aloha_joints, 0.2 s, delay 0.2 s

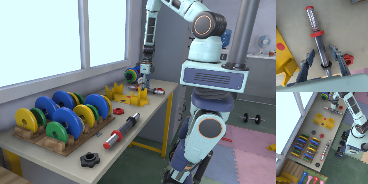R joints 28 54 -13 109 30 21 -61, 379 -283 16, -1 0 -100, -4 -100 0, 62. Torso joints 441. Base. Camera 25 828 377, 33 -89 -31, -93 -36 5
[0.482, 0.945, -0.232, 1.895, 0.518, 0.366, -1.072, 0.45, 0.441, 0.000, 0.000, 0.000]

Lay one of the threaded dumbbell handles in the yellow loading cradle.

[0.482, 0.942, -0.233, 1.897, 0.518, 0.366, -1.071, 0.16, 0.441, 0.000, 0.000, 0.000]
